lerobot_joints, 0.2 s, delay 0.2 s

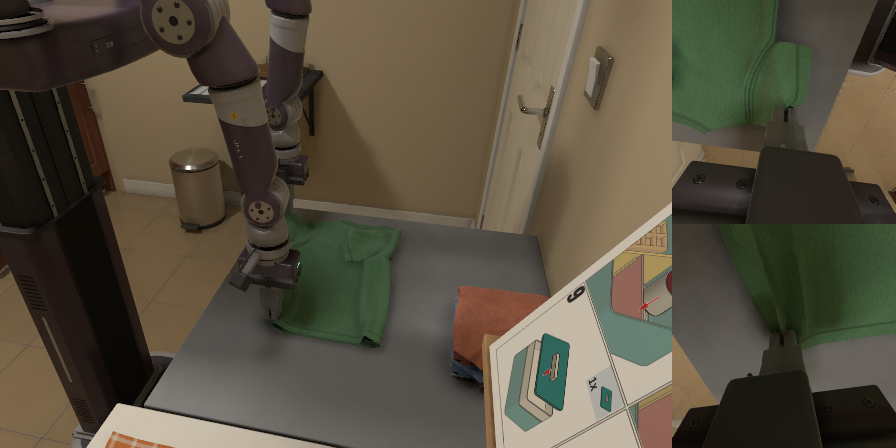R joints -6 74 55 41 -1 11 -83, 390 -157 833, -2 0 -100, 100 -1 -2, 3. L joints -14 72 35 81 0 -8 -77, 338 122 874, -2 0 -100, -100 1 2, 2. Torso joints 980. Base. Camera 618 -762 1424, -16 83 -54, 98 19 1
{"right_j1.pos": -5.6, "right_j2.pos": 74.4, "right_j3.pos": 55.0, "right_j4.pos": 40.8, "right_j5.pos": -0.9, "right_j6.pos": 10.8, "right_j7.pos": -83.1, "right_grip.pos": 3, "left_j1.pos": -13.7, "left_j2.pos": 72.3, "left_j3.pos": 34.9, "left_j4.pos": 81.2, "left_j5.pos": 0.1, "left_j6.pos": -7.5, "left_j7.pos": -77.1, "left_grip.pos": 2, "t1.pos": 979.5, "forward.pos": 0.0, "left.pos": 0.0, "turn_left.pos": 0.0}

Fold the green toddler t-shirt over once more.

{"right_j1.pos": -5.4, "right_j2.pos": 76.6, "right_j3.pos": 50.2, "right_j4.pos": 39.3, "right_j5.pos": -0.1, "right_j6.pos": 19.1, "right_j7.pos": -84.0, "right_grip.pos": 2, "left_j1.pos": -12.7, "left_j2.pos": 70.7, "left_j3.pos": 30.8, "left_j4.pos": 81.1, "left_j5.pos": 0.8, "left_j6.pos": 0.4, "left_j7.pos": -78.7, "left_grip.pos": 3, "t1.pos": 979.5, "forward.pos": 0.0, "left.pos": 0.0, "turn_left.pos": 0.0}
